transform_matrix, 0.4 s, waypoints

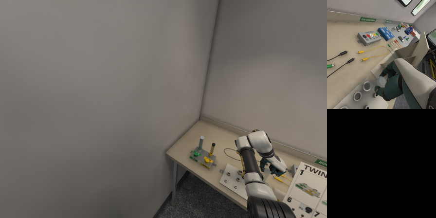R 544 -476 128, 0 0 -100, -23 -97 0, 12, tips 15 27 124, 15 64 125, 7 44 67, -9 40 59, -21 40 53. Base. Camera 84 8 719, 86 12 -49, 14 -99 0
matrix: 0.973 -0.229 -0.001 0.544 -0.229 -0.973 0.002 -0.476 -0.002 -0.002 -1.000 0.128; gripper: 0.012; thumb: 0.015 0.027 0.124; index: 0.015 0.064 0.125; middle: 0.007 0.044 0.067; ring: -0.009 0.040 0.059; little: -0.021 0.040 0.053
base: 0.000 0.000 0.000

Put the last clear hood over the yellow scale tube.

matrix: 0.975 -0.224 0.000 0.552 -0.224 -0.975 -0.002 -0.464 0.001 0.002 -1.000 0.171; gripper: 0.000; thumb: 0.017 0.042 0.119; index: 0.018 0.049 0.120; middle: 0.007 0.044 0.064; ring: -0.010 0.041 0.057; little: -0.021 0.042 0.051
